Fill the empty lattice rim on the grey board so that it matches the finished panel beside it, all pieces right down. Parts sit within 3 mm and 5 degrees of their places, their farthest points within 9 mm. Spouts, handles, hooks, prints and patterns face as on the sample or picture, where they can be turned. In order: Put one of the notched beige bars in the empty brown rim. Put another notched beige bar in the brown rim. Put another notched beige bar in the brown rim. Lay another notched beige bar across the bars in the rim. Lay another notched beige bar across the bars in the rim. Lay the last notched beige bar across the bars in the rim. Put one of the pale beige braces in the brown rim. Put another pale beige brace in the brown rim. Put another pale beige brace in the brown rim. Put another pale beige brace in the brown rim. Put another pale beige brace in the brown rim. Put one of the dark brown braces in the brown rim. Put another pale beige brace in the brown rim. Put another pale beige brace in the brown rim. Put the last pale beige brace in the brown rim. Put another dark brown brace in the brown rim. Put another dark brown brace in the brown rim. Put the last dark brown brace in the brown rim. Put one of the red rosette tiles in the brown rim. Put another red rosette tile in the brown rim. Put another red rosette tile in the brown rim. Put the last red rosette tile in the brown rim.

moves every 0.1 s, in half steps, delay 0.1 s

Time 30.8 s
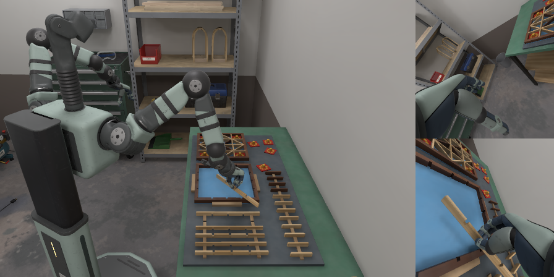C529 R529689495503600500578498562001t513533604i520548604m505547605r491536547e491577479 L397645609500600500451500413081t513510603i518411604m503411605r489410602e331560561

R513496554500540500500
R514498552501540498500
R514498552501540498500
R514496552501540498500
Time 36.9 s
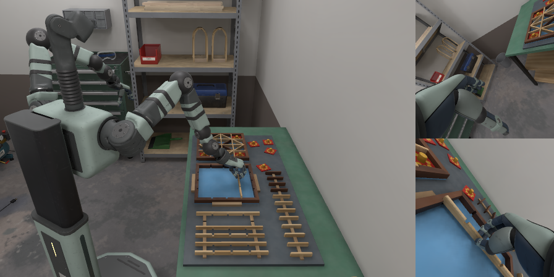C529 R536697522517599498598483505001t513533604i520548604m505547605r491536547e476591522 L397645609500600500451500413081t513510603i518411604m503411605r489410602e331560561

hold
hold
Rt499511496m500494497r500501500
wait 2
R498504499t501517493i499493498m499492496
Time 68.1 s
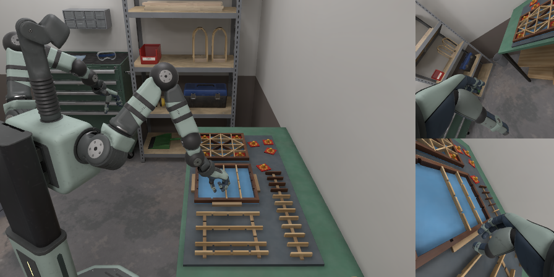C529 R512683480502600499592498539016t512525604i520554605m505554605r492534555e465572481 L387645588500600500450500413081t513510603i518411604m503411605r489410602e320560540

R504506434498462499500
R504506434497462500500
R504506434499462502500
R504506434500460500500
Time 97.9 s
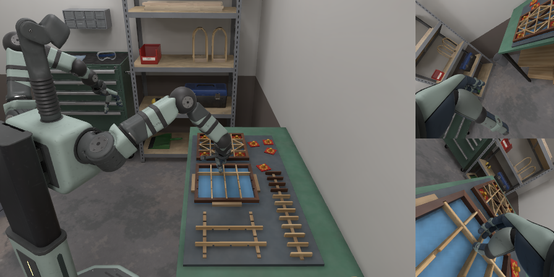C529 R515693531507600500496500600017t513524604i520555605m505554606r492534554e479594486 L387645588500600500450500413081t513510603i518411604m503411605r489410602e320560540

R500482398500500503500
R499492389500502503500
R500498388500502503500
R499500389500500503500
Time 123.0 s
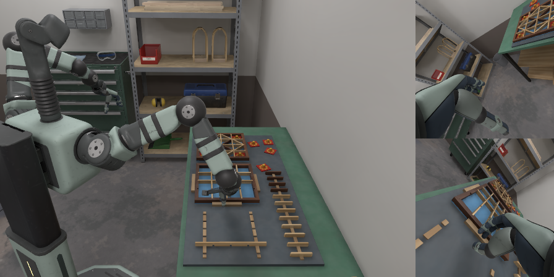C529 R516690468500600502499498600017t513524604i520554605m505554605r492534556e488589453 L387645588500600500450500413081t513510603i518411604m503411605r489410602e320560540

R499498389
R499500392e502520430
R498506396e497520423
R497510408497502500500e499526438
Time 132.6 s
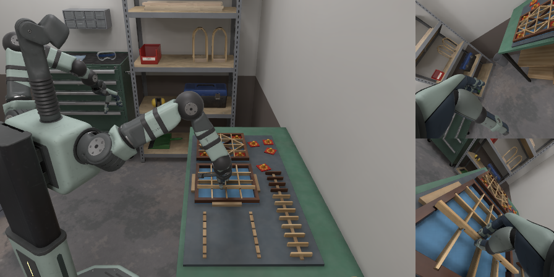C529 R516696503503600505514495599001t513531605i520543606m505546605r491536547e486591466 L387645588500600500450500413081t513510603i518411604m503411605r489410602e321560540

R497494500503498500500
R498494499506498499500t505514496i498496498m499494497
hold
R498496499504498501500
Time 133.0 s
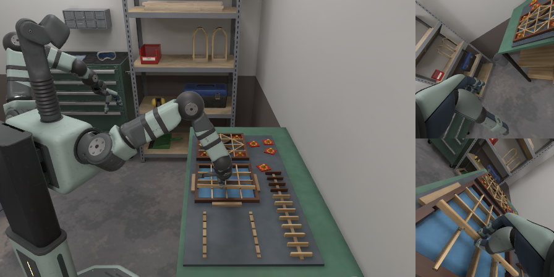C529 R516695503503600506513493599001t513531605i520544606m505546605r491536547e486590466 L387645588500600500450500413081t513510603i518411604m503411605r489410602e320560540

hold
hold
Rt503514495i499495498m500496498
hold
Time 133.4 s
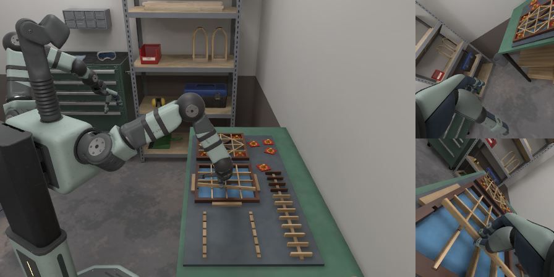C529 R516695503502600508512491599001t514531605i520544606m504545605r491536547e487591464 L387645588500600500450500413081t513510603i518411604m503411605r489410602e320560540

hold
hold
hold
Rt502514495i499495498
hold
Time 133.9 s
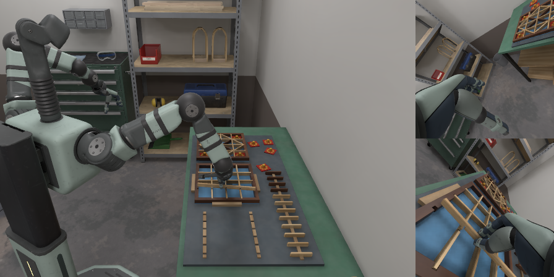C529 R516695503502600508512491599001t514531605i520544606m505545605r491536547e487591464 L387645588500600500450500413081t513510603i518411604m503411605r489410602e320560540

hold
R498494499498498499500
R498492499497494500500
R498494499496488502500
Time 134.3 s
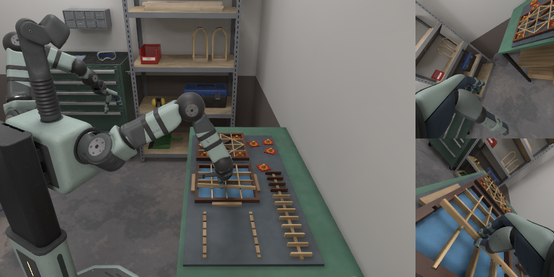C529 R516694503502600508511492599001t513531605i520544606m505545605r491536547e487591465 L387645588500600500450500413081t513510603i518411604m503411605r489410602e320560540

R497498498495484503500
R497500500496484502500
R497500500496488502500t501514495i499496498
R498498499497492500500
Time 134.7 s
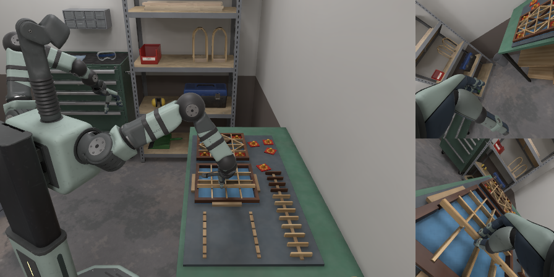C529 R516694503500600505500495600001t513531605i520544606m505545605r491536547e487592466 L387645588500600500450500413081t513510603i518411604m503411605r489410602e320560540

hold
R497498498500500500500
hold
hold
R497498500
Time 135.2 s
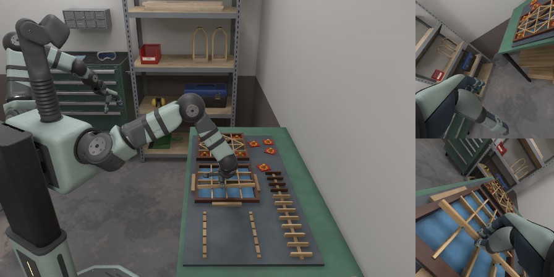C529 R516694503499600504498496600001t513531605i520544606m505546605r491536547e487592466 L387645588500600500450500413081t513510603i518411604m503411605r489410602e320560540

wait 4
R497498500501506498500
R496500499500512497500
R496500499498510499500
R497498500500504500500
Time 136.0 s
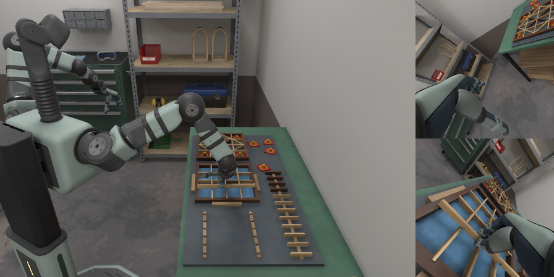C529 R516695503500600503504497600001t513531605i520544606m505546605r491536547e486591467 L387645588500600500450500413081t513510603i518411604m503411605r489410602e320560540

hold
R498498499
hold
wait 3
R497502498498500499500
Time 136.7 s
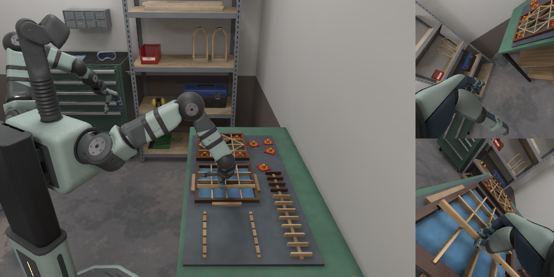C529 R516695503500600504504496600001t513531605i520544606m505546605r491536547e486591466 L387645588500600500450500413081t513510603i518411604m503411605r489410602e320560540

R497508500
R497508500
R498506499
R498504499
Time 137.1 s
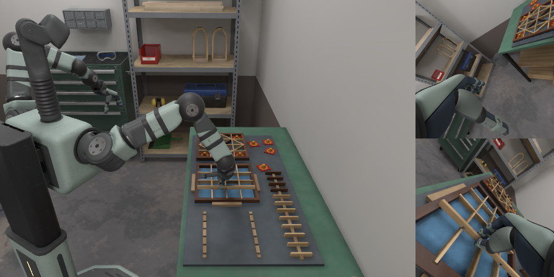C529 R516696503500600503504497600001t513531605i520544606m505546605r491536547e487592467 L387645588500600500450500413081t513510603i518411604m503411605r489410602e320560540

hold
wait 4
R498506499t502521491i498492496m500493496r500500501
R498514499t503527487i497489494m500490494
R498518499
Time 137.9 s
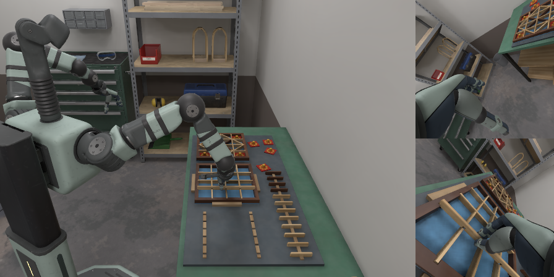C529 R516697503500600503504497600001t512531605i520544606m505546605r491537547e487593467 L387645588500600500450500413081t513510603i518411604m503411605r489410602e321560540

R498518499i497488494
R497516500r500500499
R497514500
hold
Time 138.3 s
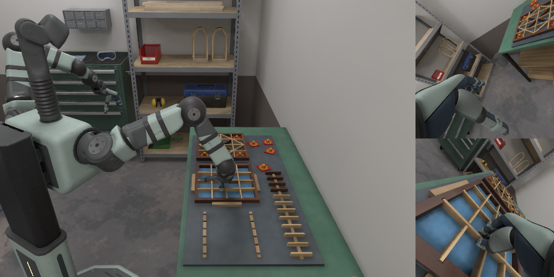C529 R516700503501600503504497600000t512533604i518545606m506546604r491536547e488596467 L387645588500600500450500413081t513510603i518411604m503411605r489410602e321560540

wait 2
R498506499t502514495i500494498m499495498
R498504499t500501500i500501500m500499500
R498502499t500499500m500501500
hold
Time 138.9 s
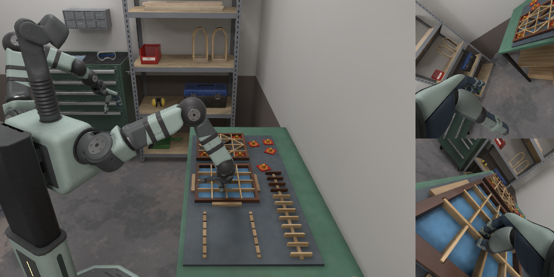C529 R516701503501600503504497600001t512531605i519545606m506546604r491536546e488596467 L387645588500600500450500413081t513510603i518411604m503411605r489410602e321560540

Rt500500499i499501500m500501500
R498500499t500499500m500501500
Rt500495500i499505500m500505500
R498496499t500493500i501507500m500508500r500499504
R498486499t501493500i502506500m499505501
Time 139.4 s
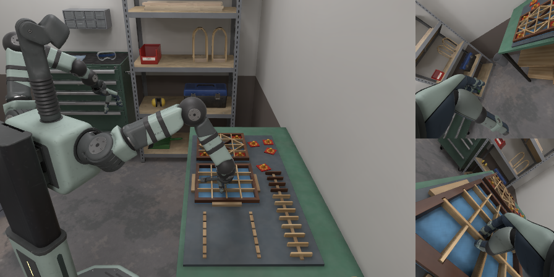C529 R516701503500600503504497600006t512530604i517548606m506549604r491536546e488596467 L387645588500600500450500413081t513510603i518411604m503411605r489410602e321560540

R496476499r500499504
R496464499t501500500r500499504
R497456500r501499504
R497444500r501499504
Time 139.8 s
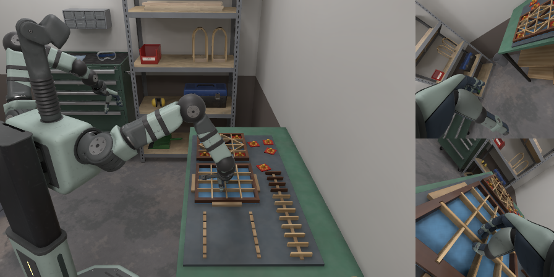C529 R516696503500600503504497600017t513523604i519554606m505554605r491535551e487592467 L387645588500600500450500413081t513510603i518411604m503411605r489410602e320560540

R497436500
R497444500
R497462500
R497476500
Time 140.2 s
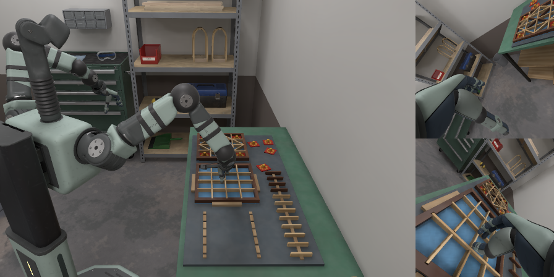C529 R516685503501600503505497600016t513525604i519554606m505554605r492534555e482583466 L387645588500600500450500413081t513510603i518411604m503411605r489410602e320560540

R497486500
hold
hold
hold
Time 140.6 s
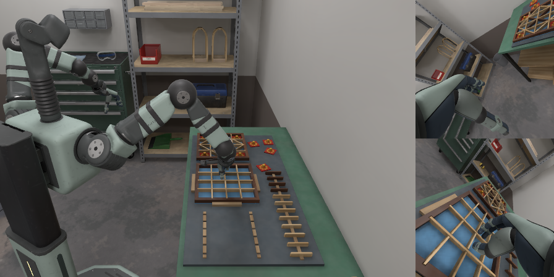C529 R516681503501600503505497600016t513525604i519554606m505554605r492534555e481581466 L387645588500600500450500413081t513510603i518411604m503411605r489410602e320560540

B500497500
R498498499 B499488500
B498474500
B497461500
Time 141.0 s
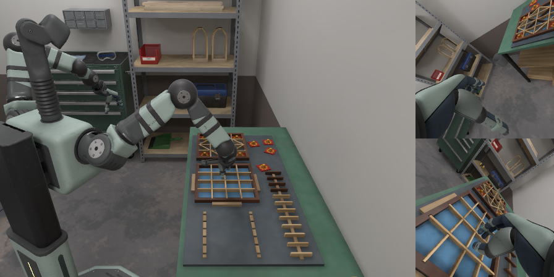C529 R519681501501600502505498600016t513525604i519554606m505554605r492534555e485581463 L390646586501600499450500413081t513510603i518411604m503411605r489410602e325560537

B497452500
B497447500
B496446500
B496448500
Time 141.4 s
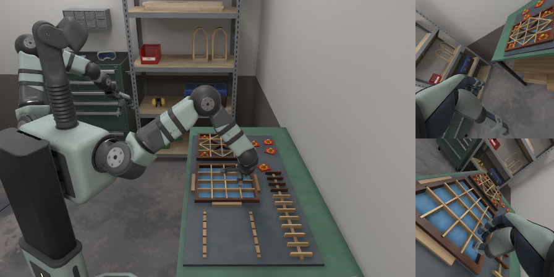C529 R536682490500600503505497600016t513525604i519554606m505554605r492534555e498581454 L407645574500600500450500413081t513510603i518411604m503411605r489410602e338560528

B497455500
B498466500
B499478500
B499491500
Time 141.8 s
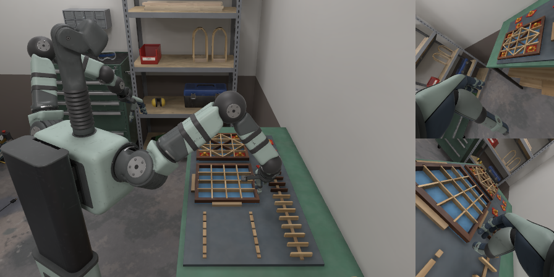C529 R552682479500600503505497600016t513525604i519554606m505554605r492534555e516581442 L423645564500600500450500413081t513510603i518411604m503411605r489410602e356560517

hold
hold
hold
hold
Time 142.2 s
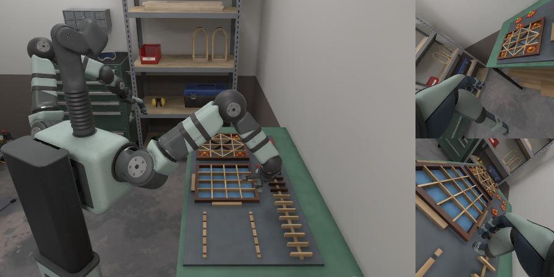C529 R551681480501600503504497600016t513525604i519554606m505554605r492534555e516581442 L421645565500600500450500413081t513510603i518411604m503411605r489410602e355560516

hold
hold
hold
hold
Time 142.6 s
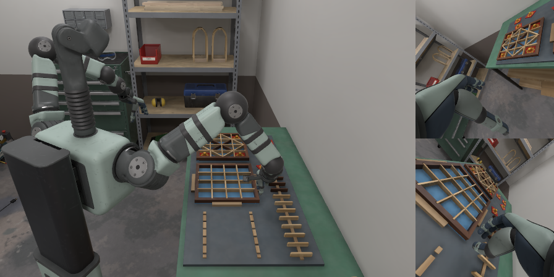C529 R552682479500600503505497600016t513525604i519554606m505554605r492534555e516581442 L423645564500600500450500413081t513510603i518411604m503411605r489410602e356560516

hold
R509502495
R525506492500498500500
R547514486497496500500
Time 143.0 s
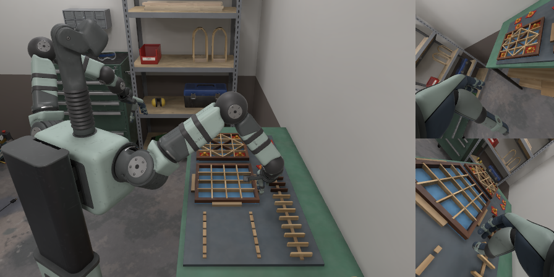C529 R553682479501600503505497600016t513525604i519554606m505554605r492534555e517582441 L422645564500600500450500413081t513510603i518411604m503411605r489410602e356560516

R565518483497496500500
R577524480497496500500
R579528478497496500500
R569528478498496499500
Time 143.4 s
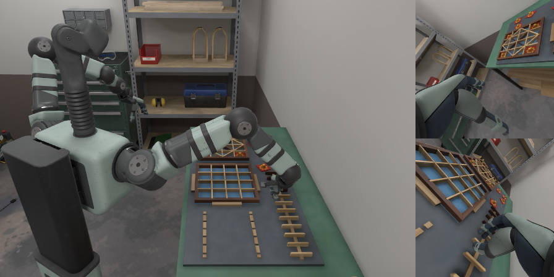C529 R568686476500600501501499600016t513525604i519554606m505554605r492534555e523592437 L423645564500600500450500413081t513510603i518411604m503411605r489410602e356560516

R552526483
R530522491
R514518496498500499500
R504512498
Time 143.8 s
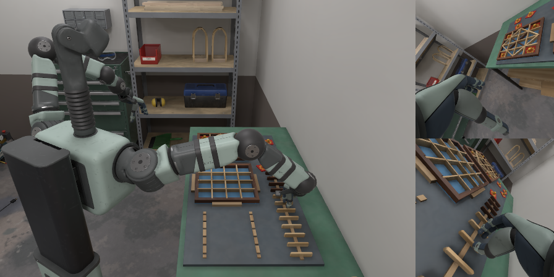C529 R578693473500600500499500600016t513525604i519554606m505554605r492534555e529607432 L423645564500600500450500413081t513510603i518411604m503411605r489410602e356560516

R500506500
R498502499
hold
hold
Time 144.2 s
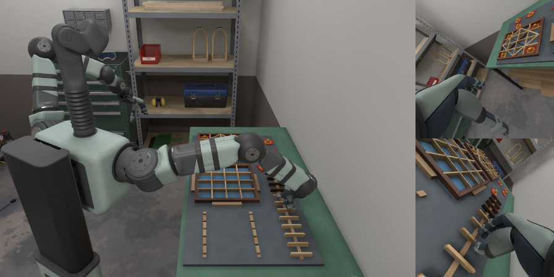C529 R579694473500600500499500600016t513525604i519554606m505554605r492534555e530608432 L423645564500600500450500413081t513510603i518411604m503411605r489410602e356560516

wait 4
R494506501
R492516504501500498500
R492522504
R496520502
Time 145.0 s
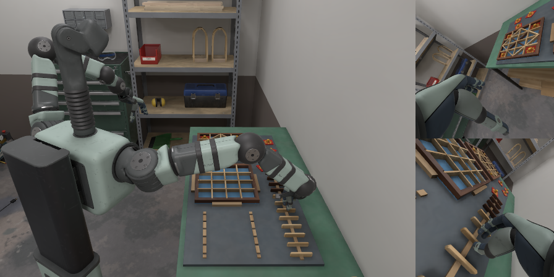C529 R578696473500600500499500600016t513525604i519554606m505554605r492534555e530609433 L423645564500600500450500413081t513510603i518411604m503411605r489410602e356560516

R498516499
R497510498
hold
R498500499i501500500
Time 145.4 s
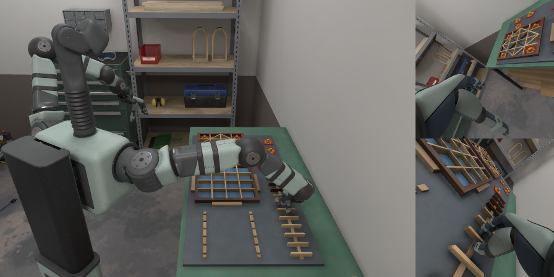C529 R578700474500600500499500600016t513525604i519554606m505554605r492534555e530612433 L423645564500600500450500413081t513510603i518411604m503411605r489410602e356560516

R498500499
hold
Rt500501500i500499500m500499500
R497498498t500502499i500498499m500498499
Rt500507499i499495499m500496499r500500498
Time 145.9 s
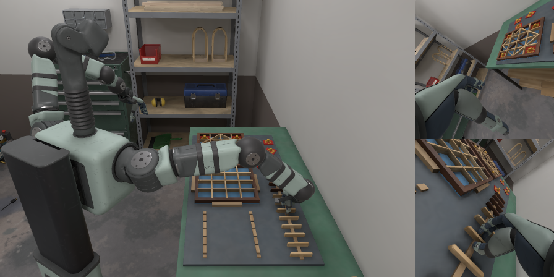C529 R578700474500600500499500600015t513525604i520553606m505553605r492534555e530612433 L423645564500600500450500413081t513510603i518411604m503411605r489410602e356560516

Rt500506499m500497499
Rt500505499r500500497
Rt500503499i500498499m500498499
Rr500500498
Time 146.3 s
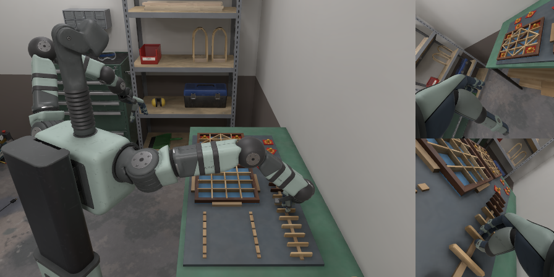C529 R578700474500600500499500600005t513531603i519549605m505550604r492534553e530612433 L423645564500600500450500413081t513510603i518411604m503411605r489410602e356560516

Rr500500498
R497496500i500499500m500499500r500500498
Rr500500498
R496496499
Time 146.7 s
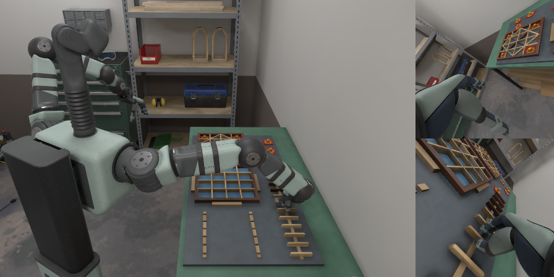C529 R578700474500600500499500600004t513532603i520548604m505549604r492534550e530612433 L423645564500600500450500413081t513510603i518411604m503411605r489410602e356560516

R496488499t500502500m500499500r500501498
R497478500
R497472500i500498500
R493468505m500498500r499501500
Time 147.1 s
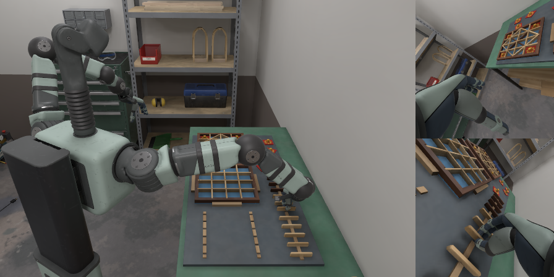C529 R578697474500600500499500600004t513532603i520548604m505549604r492535548e530610433 L423645564500600500450500413081t513510603i518411604m503411605r489410602e356560516

R483462522502508501500t500503499
R469458545503518502500m500497499
R455466566503528502500t501504499i499498499
R445480582502534504500
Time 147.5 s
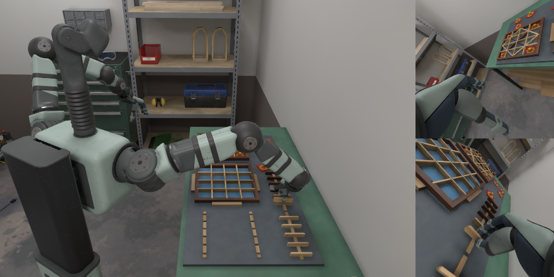C529 R574690480499600502508498600003t513532603i520548605m505548605r491536548e527601436 L423645564500600500450500413081t513510603i518411604m503411605r489410602e356560516

R441492586502536504500
R440496588503538502500t500504499
R441498586503538502500
R441496586503538502500
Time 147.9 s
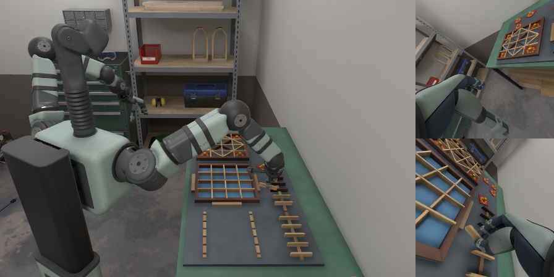C529 R562689499497600504535497594003t513532603i519548605m505548604r491536548e520590448 L423645564500600500450500413081t513510603i518411604m503411605r489410602e356560516

R440496588503538502500
R440498588505536504500
R445502582503534505500
R454506568502530504500
